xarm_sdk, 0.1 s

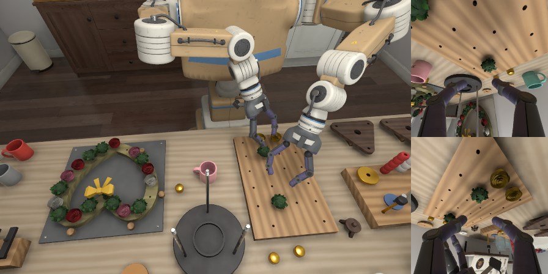R 429 49 120, 43 37 -82, -65 76 0, 46, tips 0 -32 146, 0 31 146. L 569 51 120, 43 -36 -83, 64 77 0, 46, tips 0 32 146, 0 -31 147. Base. Camera 826 -186 655, -62 5 -79, 10 100 -1
right.set_servo_cartesian([428.7, 49.0, 119.7, 179.9, 34.5, -139.8])
right.set_gripper_position(313)
right.move_thumb(0.0, -31.6, 146.0)
right.move_index(0.0, 31.4, 146.3)
left.set_servo_cartesian([568.9, 50.9, 119.8, -179.9, 34.3, 140.0])
left.set_gripper_position(312)
left.move_thumb(0.0, 31.5, 146.0)
left.move_index(0.0, -31.4, 146.6)
base.move(0.0, 0.0, 0.0)

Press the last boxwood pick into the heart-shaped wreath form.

right.set_servo_cartesian([430.4, 49.0, 91.4, 179.9, 34.5, -139.8])
right.set_gripper_position(317)
right.move_thumb(0.0, -32.2, 145.8)
right.move_index(0.0, 32.1, 147.0)
left.set_servo_cartesian([599.7, 50.2, 105.4, -179.9, 34.3, 140.0])
left.set_gripper_position(316)
left.move_thumb(0.0, 31.7, 146.1)
left.move_index(0.0, -32.2, 146.5)
base.move(0.0, -0.2, 0.0)
